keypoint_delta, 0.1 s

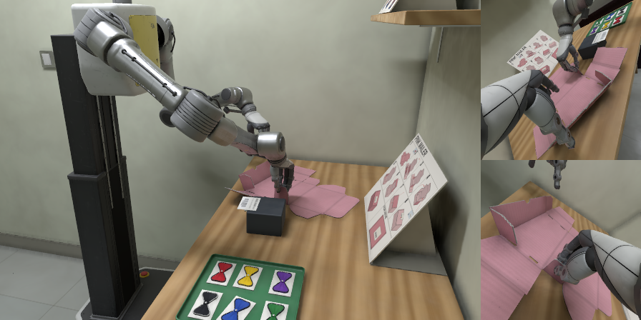R 136 576 1251, 0 100 1, 51 0 86, 0, tips 18 46 132, 23 61 135, 6 60 135, -11 58 131. L 73 493 1484, 10 99 -10, -59 14 80, 73, tips 9 10 133, 16 -110 135, 6 -47 80, -11 -43 72. Base. Camera 1430, 0 35 94, 100 1 0

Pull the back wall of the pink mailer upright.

R500498501500500499500500499t500500500i499499500m500501499r500501500 L500500500503499496498500503t500500500i500498499m500500500r500500500 B500500500
